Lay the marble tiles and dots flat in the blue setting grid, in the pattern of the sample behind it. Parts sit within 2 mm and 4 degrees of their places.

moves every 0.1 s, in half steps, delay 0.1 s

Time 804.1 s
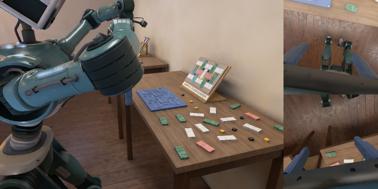C521 R484562411500600501478499598110e488518336 L482543485500600500521500402110e432501539

hold
B502500503
B506500511
B511500522
B517500534
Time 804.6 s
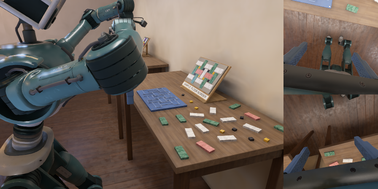C521 R487562414500600501475499597110e493518339 L482543488500600500524500403110e431501541

B523500544
B528500554
B532500561
B535500569
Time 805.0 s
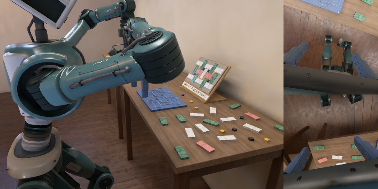C521 R498562430500600501461499592110e515518357 L483543503500600500539500408110e424501547

B538501575
B540501579
B542501581
B542501582
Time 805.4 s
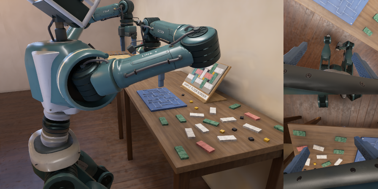C521 R510562457500600501441499581110e543518390 L479543525500600500558500419110e411501554

B542502581
B540502578
B538501573
B535501569
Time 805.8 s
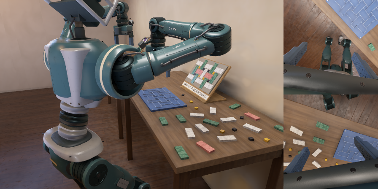C521 R516562487500600500424499565110e563518429 L470543546500600500576500435110e397501559

B531500561
B527500553
B522500544
B517500534
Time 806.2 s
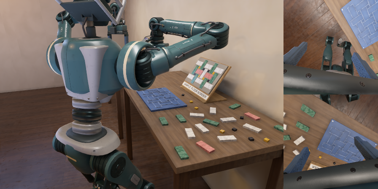C521 R516562508499600500415499552110e572518458 L461543559500600500585500447110e387501560

B512500523
B506500511
hold
hold
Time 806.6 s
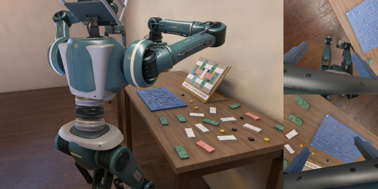C521 R515562514499600500413499548110e573518467 L458543562500600500587500451110e384501560

hold
hold
R517508486500512500460 L484522504500490500500
R537518469500526500460 L466544505500480500500
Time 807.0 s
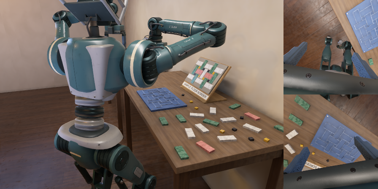C521 R516563513499600501414499551106e574518465 L457545562500600500588500453110e383502560

R556528454500534500460 L446562508500474500500
R569534445500538500460 L435572510500470500500
R576536440499540499460 L428576512500468500500e427546487
R577536439499540499460 L428572512500470500500
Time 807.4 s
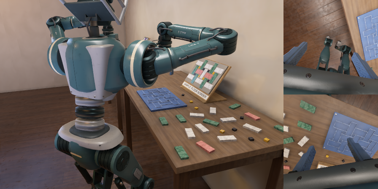C521 R530569502499600501431499572070e580526446 L444559564500600500596500473110e370511559

R576538438499540499460 L428568512500470500500
R576538438499540499466 L429566510500470500500
R576536438499540499500 L429562510500468500500
R576536438499538499500 L428556512500468503500
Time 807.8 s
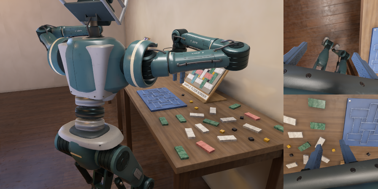C521 R546577489499600501454499589034e579535422 L429573566501600500600499495110e355523554

R576536438499538499500 L428550512500470503500
R577536439499540499500 L428544512500470500500
R575536439500540500500 L428536512500470500500
R575536439500540500500e455528424 L428530512500468500500
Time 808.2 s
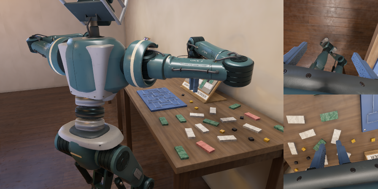C521 R562585477499600501482499598027e571542402 L414583568500600500599500517110e343535545

R576536438499540499500e457526438 L429522510501468501500
R575536439500540497500 L429514510501470501500
R575536439500538497500 L435508510500470500500
R576536438499538499500 L443504508499470501500
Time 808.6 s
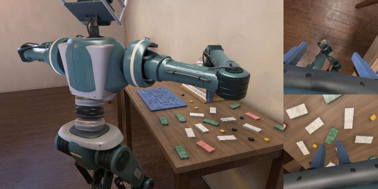C521 R577593464500600502510498599027e562547390 L399586571500600500592500539110e336545534

R576536438499540499500e471510470 L460500505499476501500
R576536440500540500500e475510474 L476500504501484501500
R575536439500540500500e482510484 L489500503501492501500
R575536439499540499500 Le500504500
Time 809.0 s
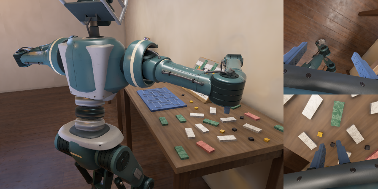C521 R594600451499600501539499592027e557548385 L393586571500600500586500551110e334548530

R576536440500538497500
R573536440500538497500
R575534439500540500500
R573532440500540500500
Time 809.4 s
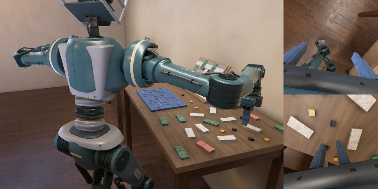C521 R610608438500600501563499577027e556549384 L393586572499600500586500551110e334549530

R569524447499538499500
R559518454499538499500
R542516468500530497500
R523514481500522497500
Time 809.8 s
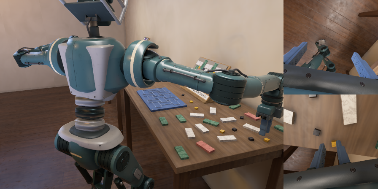C521 R622613428500600501581499558027e559547387 L393586572499600500586501551110e334549530

R510506493
R504502499500504500500
hold
R500500500
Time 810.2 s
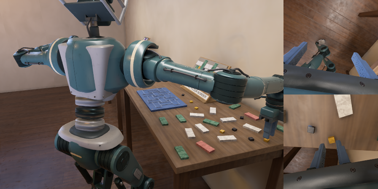C521 R624614427501600501584499554027e560547387 L393586572499600500586501551110e334549530

R499500501
R500502506
R501506510e501508504
R501512510501500501500e503510503 Le503504500
R500514506e504502504
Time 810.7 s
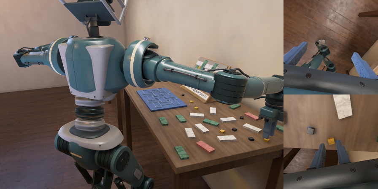C521 R624614429501600501584499554027e560548388 L393586572499600500586501551110e334548530

R500516500
R501514501
R500512500
R499508501
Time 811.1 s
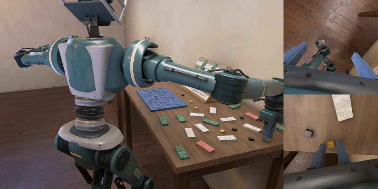C521 R624618429500600502584499554027e561548389 L393586572499600500586501551110e334549530

hold
hold
R500500500500500500473
hold
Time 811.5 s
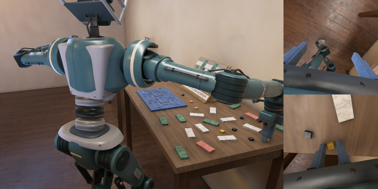C521 R624618429500600502584499554027e561548389 L393586572499600500586501551110e334549530

hold
hold
R500502500
hold
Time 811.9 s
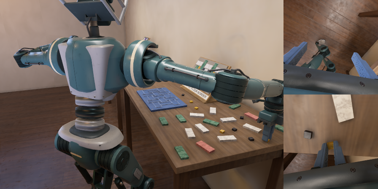C521 R624618429500600502584499554015e561548389 L393586572499600500586501551110e334549530

hold
R500490500
R497478503
R483466517
R465464539500502500500
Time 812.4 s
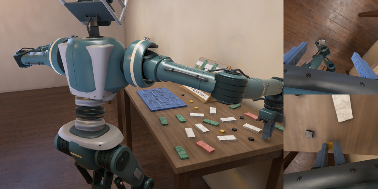C521 R622614431500600502584499554015e560548388 L393586571499600500586501551110e334549530

R447470563499506499500
R431480578500506500500e499502499
R424490585500506500500e503502503
R424496585500506500500e510500510
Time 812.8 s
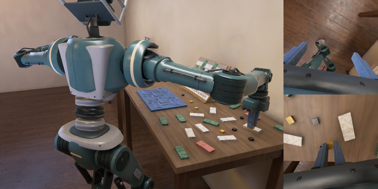C521 R609610446501600501586499550015e560548387 L393586571499600500586501551110e334549530

R425498586500506500500e518494519
R424500588501506501500e525494529
R425502586501506501500e531492537
R425500586
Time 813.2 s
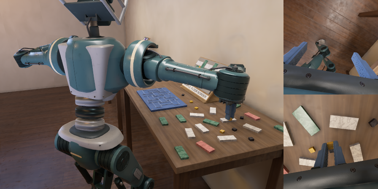C521 R592609464500600501589499546015e565546393 L393586572499600500586501551110e334549530

R425500586500504500500
R424500588500506500500
R424500588503506500500
R422500586503506500500
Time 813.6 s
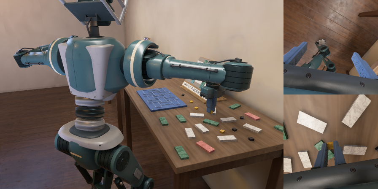C521 R576609482500600501590499543015e574543407 L393586572499600500586501551110e334549530

R424500585501506501500
R424500588501506501500e531480607
R424500588501506501500e524476614
R422500586500506500500
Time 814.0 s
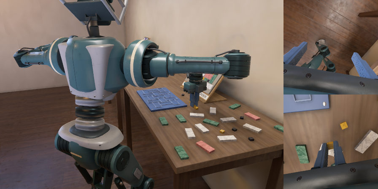C521 R560609500500600501592500540015e580539429 L393586572499600500586501551110e334549530

R424500585500506500500
R422500586501506501500
R422500586501506501500
R422500586501506501500
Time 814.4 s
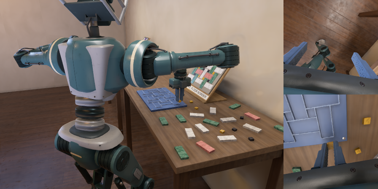C521 R544609518500600500594500535015e580537454 L393586571499600500586501551110e334549530

R422500586501506501500e467496615
R422500586501506501500e460494608
R422500586
R422502584500504500500
